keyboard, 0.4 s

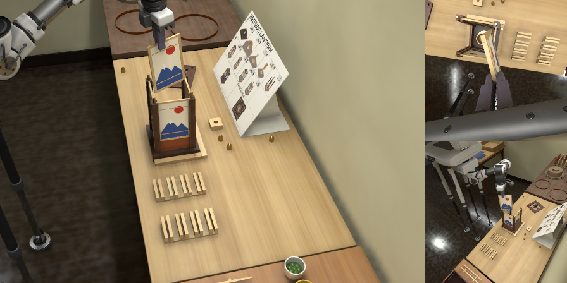R -130 805 1210, 6 100 3, 58 -1 -81, 4. Base. Camera 1275, 2 70 71, 100 -2 0

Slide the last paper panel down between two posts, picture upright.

> a21 f9 w99 i1 e16 l1 x4
